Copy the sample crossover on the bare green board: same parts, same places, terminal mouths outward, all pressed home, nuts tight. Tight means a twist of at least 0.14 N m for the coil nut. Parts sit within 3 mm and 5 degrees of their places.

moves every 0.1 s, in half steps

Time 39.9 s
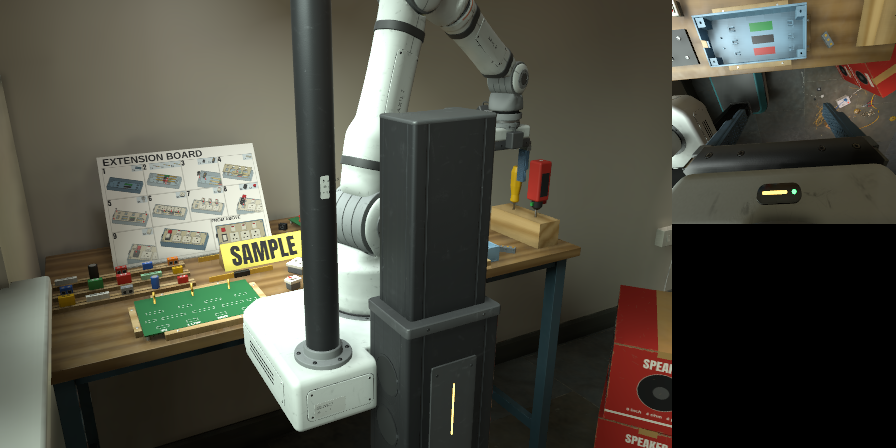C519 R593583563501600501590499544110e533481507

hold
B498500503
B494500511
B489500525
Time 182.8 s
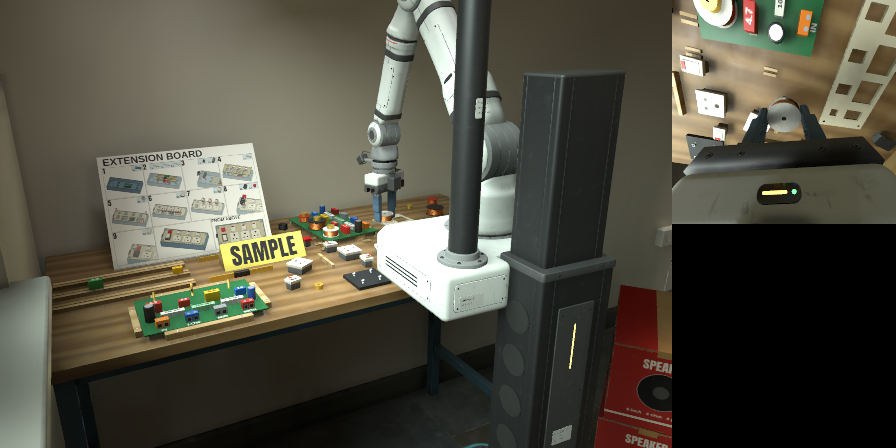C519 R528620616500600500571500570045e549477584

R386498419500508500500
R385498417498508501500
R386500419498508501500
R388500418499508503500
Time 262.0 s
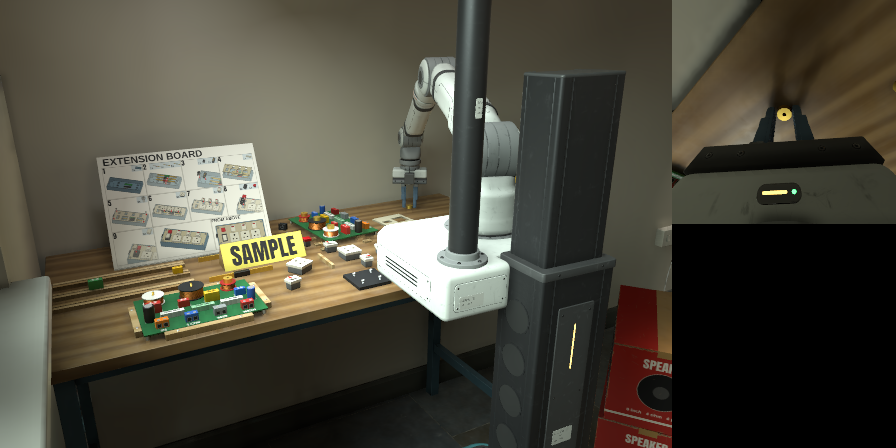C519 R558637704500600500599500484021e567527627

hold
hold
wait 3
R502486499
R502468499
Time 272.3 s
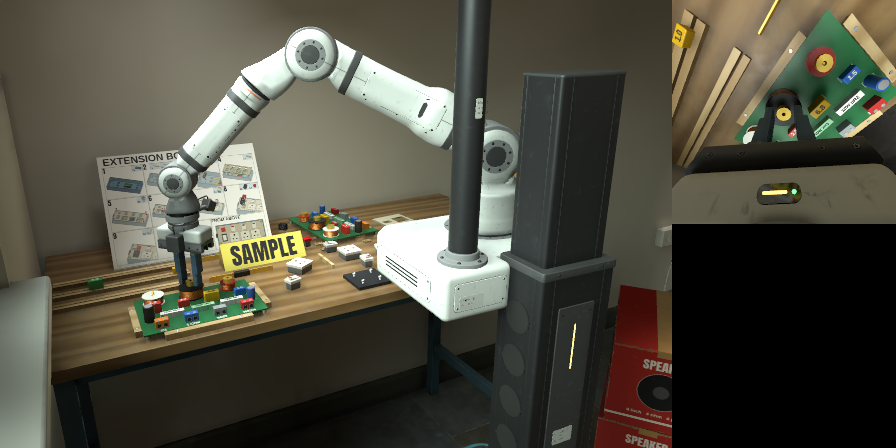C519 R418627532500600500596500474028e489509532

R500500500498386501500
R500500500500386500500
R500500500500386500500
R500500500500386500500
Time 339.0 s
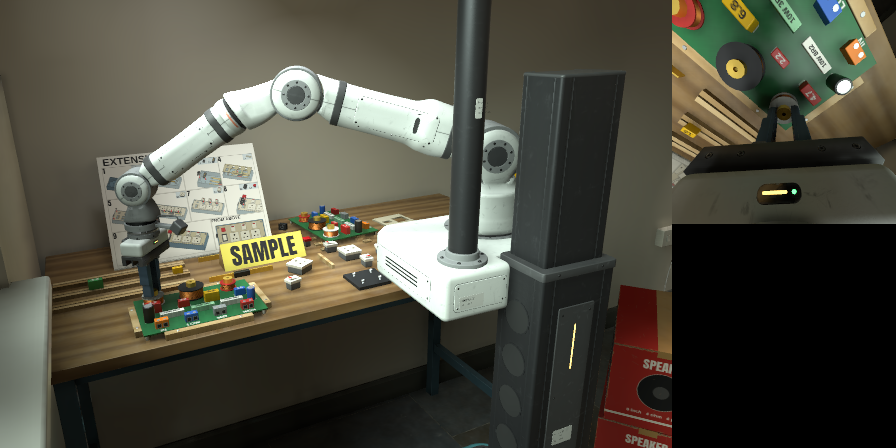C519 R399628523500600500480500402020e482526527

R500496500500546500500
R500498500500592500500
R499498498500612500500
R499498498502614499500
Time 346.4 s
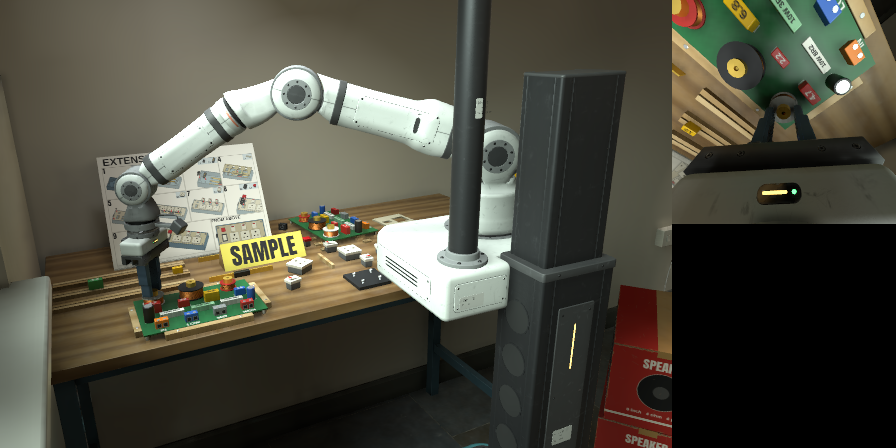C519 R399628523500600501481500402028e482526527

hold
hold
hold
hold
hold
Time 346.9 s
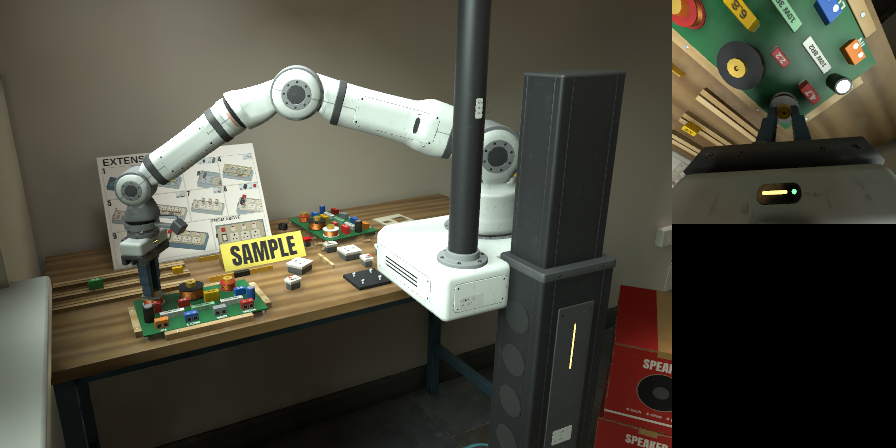C519 R399628523500600501481501402020e482526527

R502500499500544500500
R502500499500586500500
R502500499500606500500
R499500498500608500500
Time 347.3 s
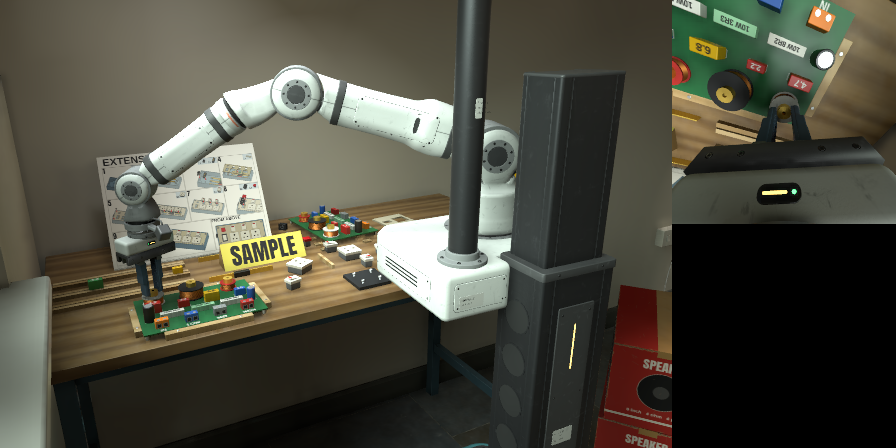C519 R399628524500600500437500422020e482526527

R499500498500608500500
R499500498500608500500
R499500498502608499500
R499500498502608499500
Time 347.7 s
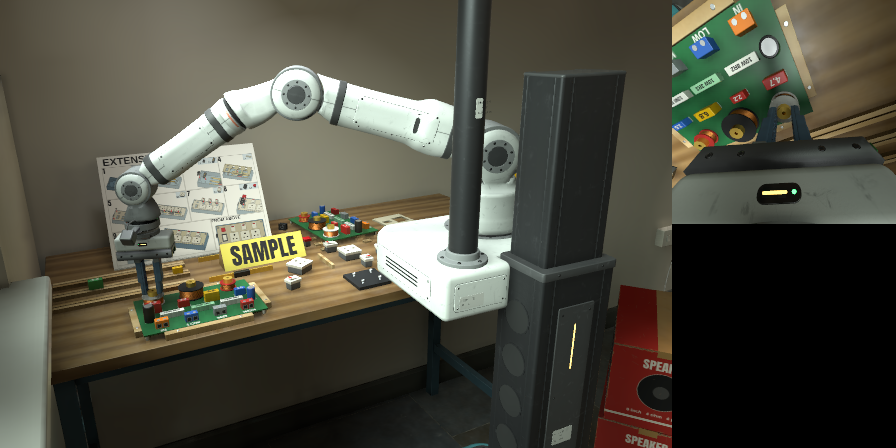C519 R400628524500600500400500499020e482526527

R499500498501606502500
R499500498501606502500
R497500499500608500500
R497500499500608500500
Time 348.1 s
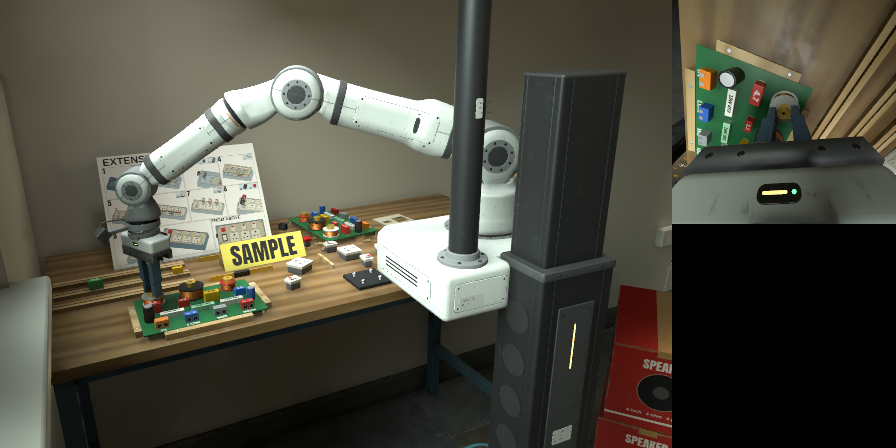C519 R400628524501600500427500569020e482526527

R497500499501608502500
R497500499503608501500
R497500499503608501500
R497500499501608502500
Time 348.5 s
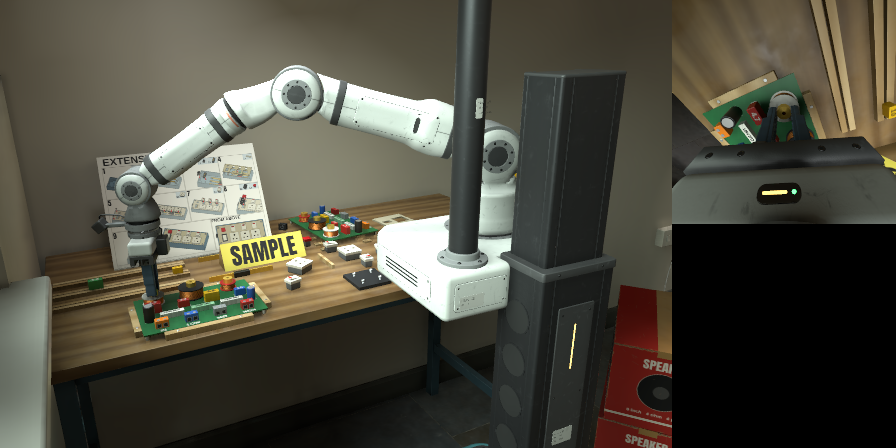C519 R400628523500600500496500600020e482526527

R497498499501608502500
R497498499500606500500
R498498501500606500500
R498498501503606501500
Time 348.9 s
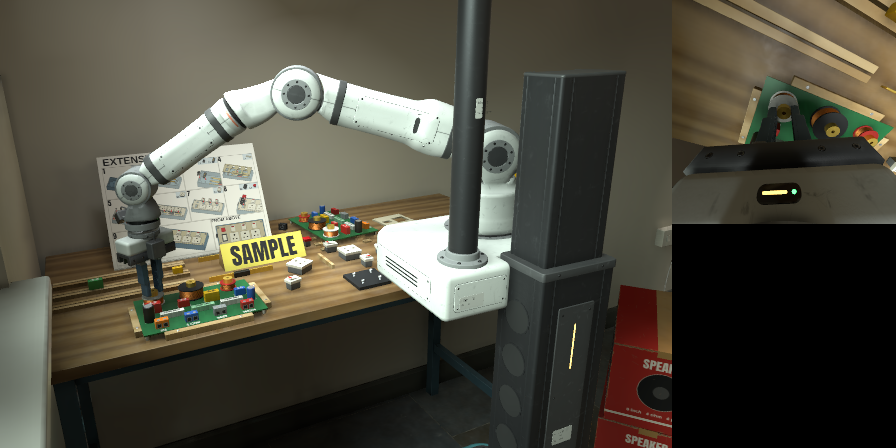C519 R400628523500600499567500574020e482526527

R498498501503598501500
R498498501503588501500
R498498501500576500500
R498498501500564500500
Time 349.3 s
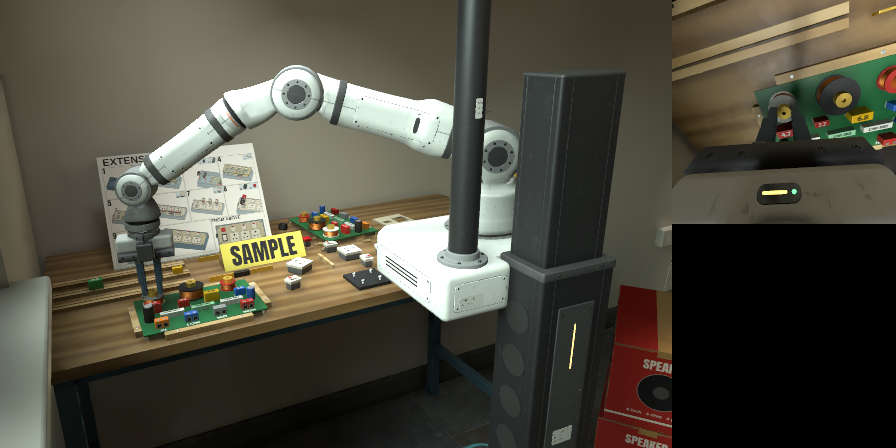C519 R400628523500600500597500523020e482526527

R498498501500538500500
hold
hold
hold
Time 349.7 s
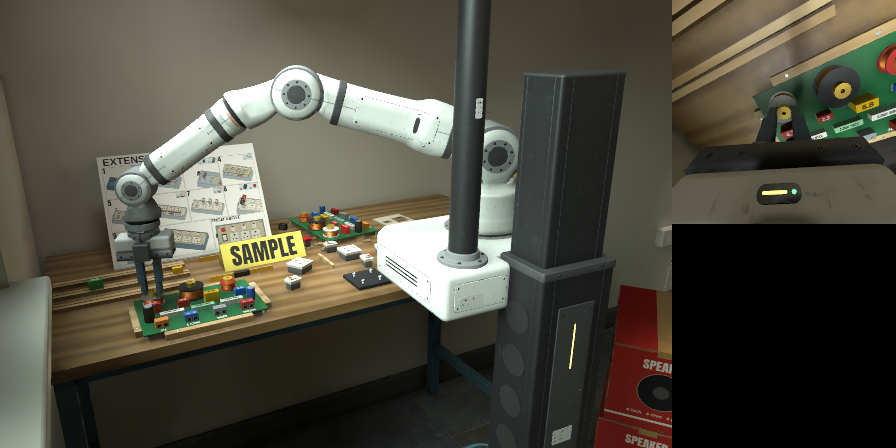C519 R400628523500600500599500512020e482526527

R498498501500532500500
R498498501502560499500
R498498501502548499500
hold
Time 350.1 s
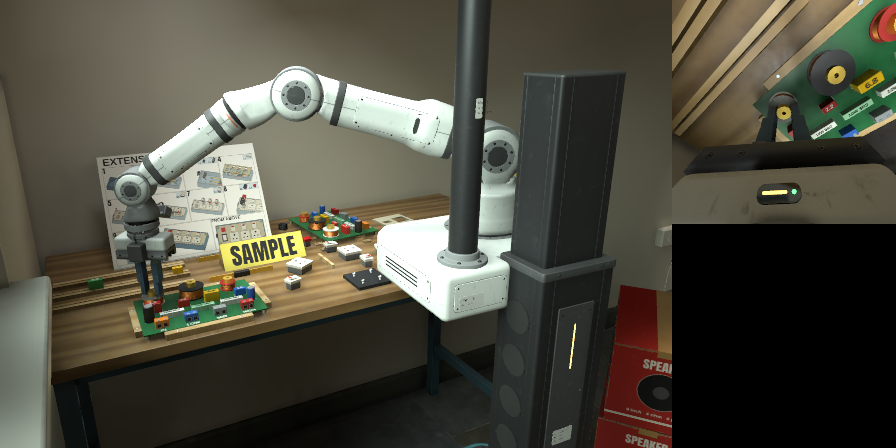C519 R400628523501600500599499483020e482527527

hold
hold
R498498501501500502510
hold
hold
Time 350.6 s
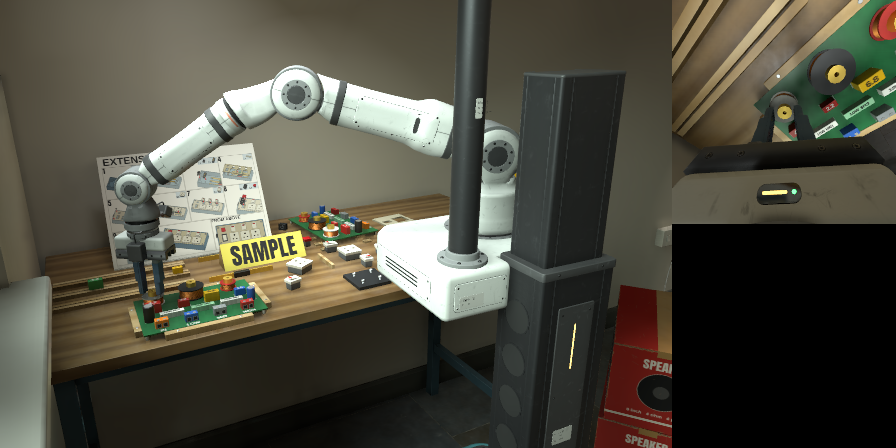C519 R399628523500600500599500483030e482526527

hold
R502494499
R502482499
R500462500
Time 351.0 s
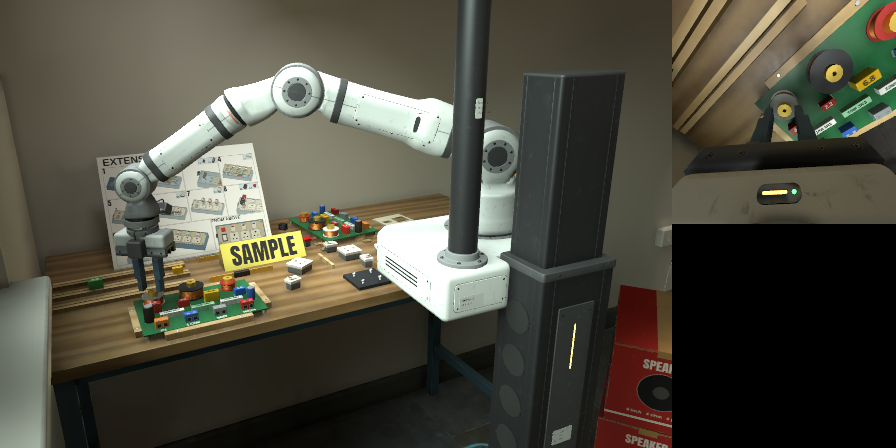C519 R399625523500600500599500483030e482525527

R500438500
R500418500500500500540
R502408499
R500416500
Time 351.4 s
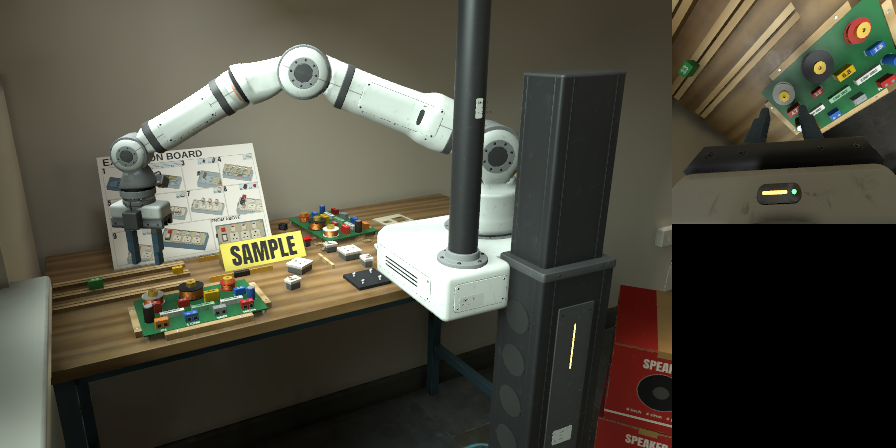C519 R399609523499600500599501483045e485517527

R500430500
R500450500
R500468500
R500482500
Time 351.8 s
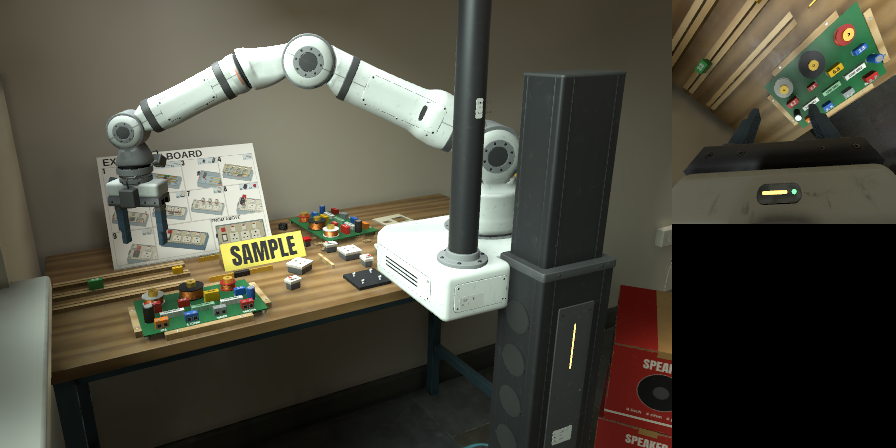C519 R399599523500600500599500483070e488512527

hold
hold
hold
hold
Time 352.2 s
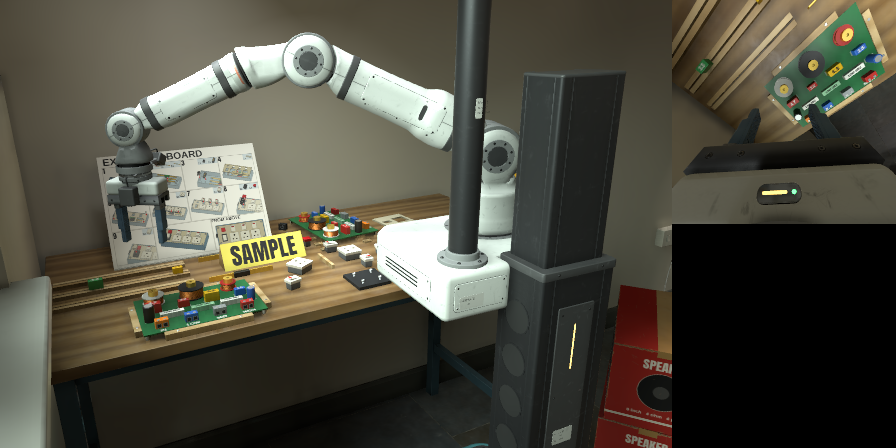C519 R399599523500600500599500483070e488511527

hold
hold
hold
hold
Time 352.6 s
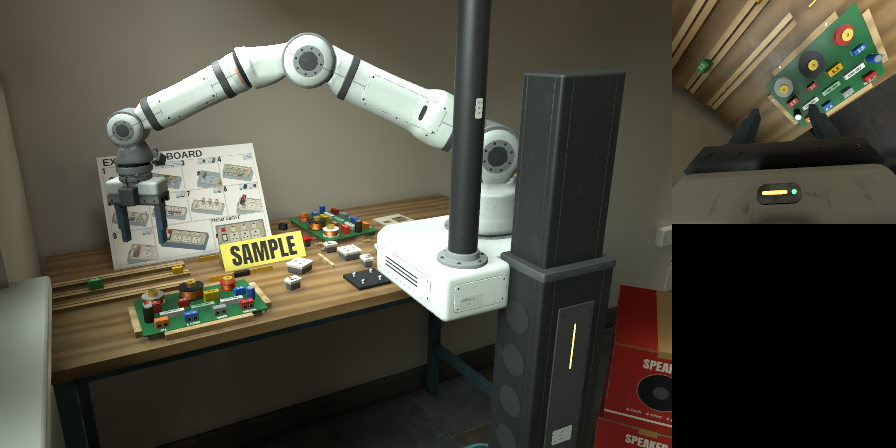C519 R399599523500600500599500483070e488511527

done
